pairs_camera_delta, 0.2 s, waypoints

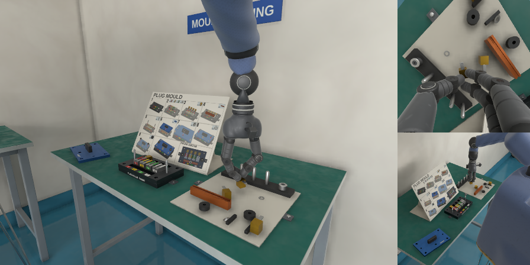R 125 118 685, 1 97 26, -100 3 -9, 0, tips 0 -9 175, 15 12 179, -15 4 175. Base. Camera 1136, -1 -97 -26

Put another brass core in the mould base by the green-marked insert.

position x=-33 y=-19 z=+17 rotation rx=+0.1 ry=+6.7 rz=+1.9 thumb thumb_x=+0 thumb_y=+10 thumb_z=-5 index index_x=+0 index_y=-12 index_z=-5 middle middle_x=+0 middle_y=-3 middle_z=-1 | base forward=+0 left=+0 turn_left=+0.0
